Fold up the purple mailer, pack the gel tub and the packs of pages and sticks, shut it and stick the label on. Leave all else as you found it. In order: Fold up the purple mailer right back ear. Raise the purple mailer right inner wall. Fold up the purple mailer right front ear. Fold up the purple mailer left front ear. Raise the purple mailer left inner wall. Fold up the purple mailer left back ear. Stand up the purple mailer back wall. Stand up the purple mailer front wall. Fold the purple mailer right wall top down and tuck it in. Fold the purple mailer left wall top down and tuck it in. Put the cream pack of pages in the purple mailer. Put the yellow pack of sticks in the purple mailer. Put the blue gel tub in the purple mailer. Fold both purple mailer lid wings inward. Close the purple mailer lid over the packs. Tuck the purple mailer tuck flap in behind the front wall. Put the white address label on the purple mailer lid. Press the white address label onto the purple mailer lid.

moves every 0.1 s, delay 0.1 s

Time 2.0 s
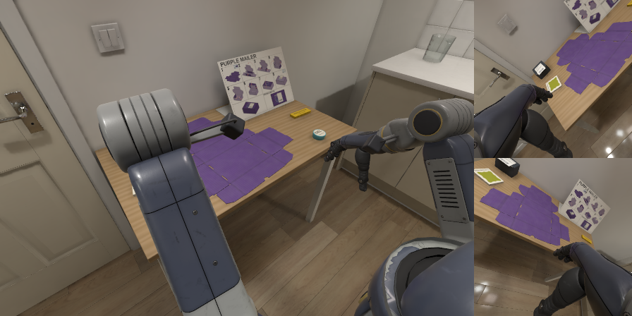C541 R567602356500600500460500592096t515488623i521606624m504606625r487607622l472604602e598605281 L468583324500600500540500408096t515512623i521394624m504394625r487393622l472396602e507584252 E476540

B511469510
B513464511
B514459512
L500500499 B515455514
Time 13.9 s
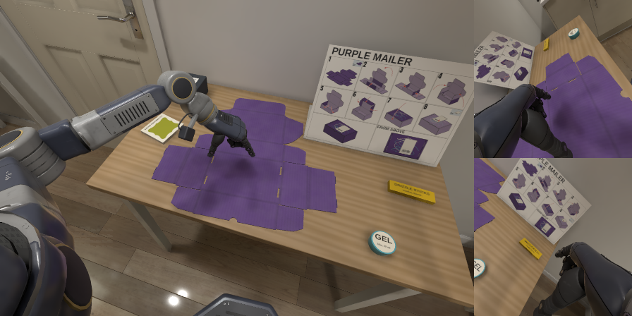C552 R628598292500600500522500598072t515488623i515606624m506544574r490540567l479539560e610601213 L495626352500600500400500501072t515512623i515394624m506456574r490460566l479461560e405581312 E512552

R498500501500499500500t500501500i500499500 L499502499t500499500i500501500
R490503508501495500500t500509502i500491502 L499513499t500491502i500509502
R481507517501490500500t500513501i500488501 L499525500t500487501i500512501
R473510526501486500500t500514499i500485496 L499533500t500486499i500515496
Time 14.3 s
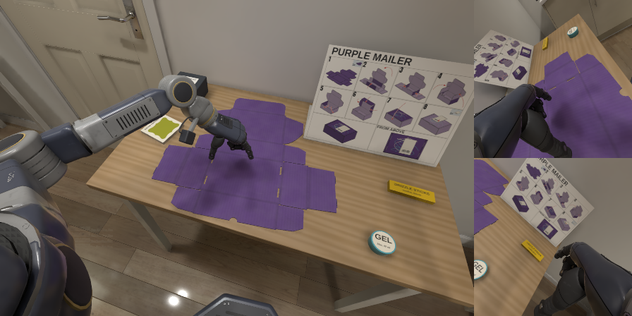C552 R625599294499600501517500599063t515493624i515599625m506544574r490540567l479539560e610601214 L494630352500600500400500501063t515507624i515401625m506456574r490460566l479461560e405582312 E512552

R468511531502483501500t500511494i500488491 L499537500t500489494i500512491e505516496
R467512531502482501500t500511488i501487483 L499536499t500489488i501513483e505514496
R467512531502482501500t501511484i500494490 L499532499500500501500t500489484i500506490
R467512531502482501500t500505491i500497493 L499524498t500495491i500503493
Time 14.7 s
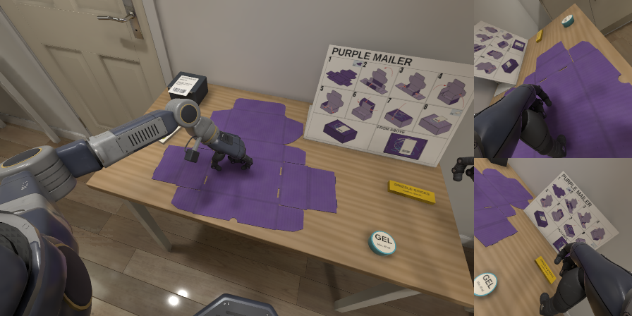C552 R612605308498600502491498600036t516511616i516579612m506544574r490540567l479539560e610604222 L494646352500600500400500501036t516489616i516420612m506456574r490460566l479461560e406590309 E512552

R467512531502482501500i499500500e501501524 L500516498i499500500
R467512532502482501500t499503500i500496499m500500499r500500499l500500499e501499525 L499511500t500497500i501504499m500500499r500500499l500500499
R468512532502483501500t500502498i500498499m501500500l500501500e500499527 L499509499t500498498i500502499m500501500l500499500
R468513532502483501500t500505499i500496499m500500499l500500499e498499528 L496509499t500495499i500504499m500500499l500500499
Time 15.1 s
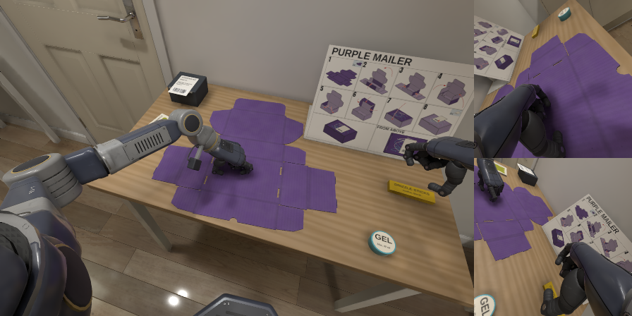C552 R598610323496600503465495593030t515516609i516577609m506544574r490540566l479539559e611604233 L494652352499600500400499501031t516486608i516422609m506456574r490460566l479461559e408594308 E512552

R468513532502482501500t501508498i501493498m500500497r500500497l500500498e497498530 L493508498t501491498i501507497m500500497r500500497l500500498
R467513533502482501500t500499499i500501499m500500501r500501500l500500501e496497532 L491507498i501508498m500500497l501500497
R466513533502483500500t500497499r500500501l500500501e494496533 L492507498t501496499i501504499m500500497r500500497
R466513533503483500500m500500502e492495534 L495508498t501501501i500498501m500500497r500500497l501499498
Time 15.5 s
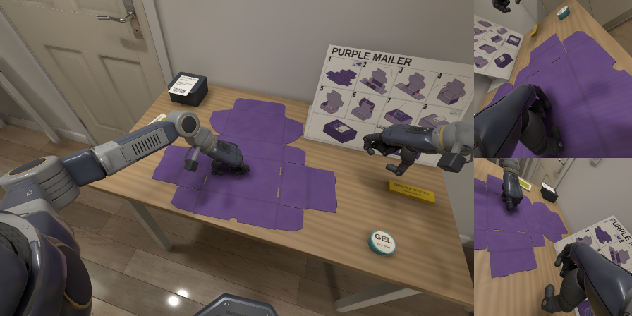C552 R584616338493600504441493580025t516519607i516574607m506544573r490540565l479539559e610603247 L492653352499600500400499501019t516477605i517429606m506457571r490460563l479461557e407594307 E512552

R466514534503483501500 L498509498t500504501i499496501m500500497r500500497l500500498
R466515534502484501500 Lt500505502i499496502m500500497l500500498
R466515534502485501500 Li499495502r500499499l500499499
R466515535502485501500 Lt501505502m500500501r500499500l500499501
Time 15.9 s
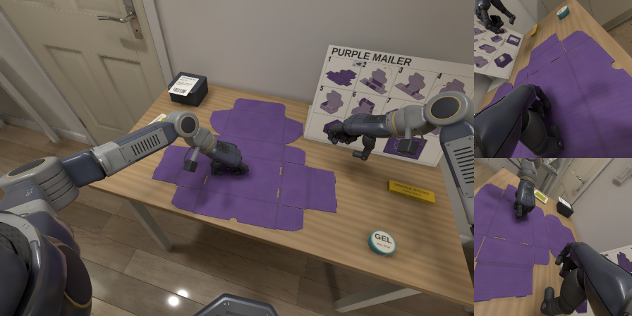C552 R569623353491600505423490562028t516517607i516577607m506544574r490540566l478539559e605600263 L492653352499600500400499501019t515477605i517429605m506456567r490460560l479460554e407594307 E512552

R466516534502486501500 Lt501506502m500500502r500499502l500500502
R466518530502487500500 Li499496502m500500503
R468519524501489499500 Lm500500503r500500502l500501502
R475519512e484496517 Li499496502r500500502
